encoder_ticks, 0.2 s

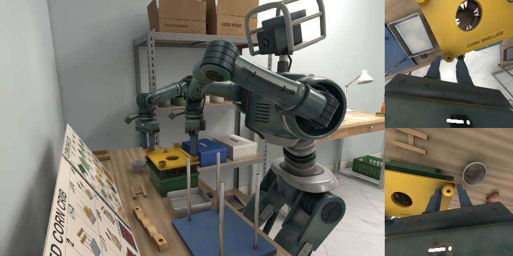R joints 101 38 -107 85 -80 81 6, 527 -209 137, 0 0 -100, 63 -78 0, 37. L joints 117 3 -111 103 -66 67 69, 350 -52 166, 0 0 -100, -36 -93 0, 38. Torso joints 373. Base. Camera 508 849 455, -16 -96 -22, -99 17 -2
3197,2477,828,3010,1136,2964,2115,37,3375,2086,790,3218,1293,2816,2832,38,373,0,0,2048

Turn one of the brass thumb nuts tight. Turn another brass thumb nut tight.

3196,2477,827,3011,1135,2963,2116,37,3376,2087,790,3221,1292,2814,2834,38,373,0,0,2048
